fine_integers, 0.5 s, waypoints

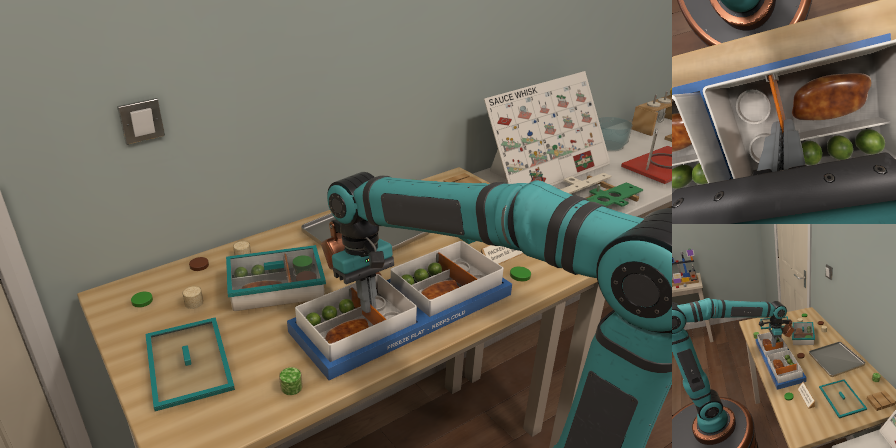R 499 79 61, -18 1 -98, 0 100 1, 3. Base. Camera -297 609 812, 74 -43 -51, -52 -85 -4
49925,7886,6063,-36,-29622,-87,275,0,0,0

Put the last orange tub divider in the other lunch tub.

49968,7753,5958,-34,-29631,-90,1375,-7,21,1
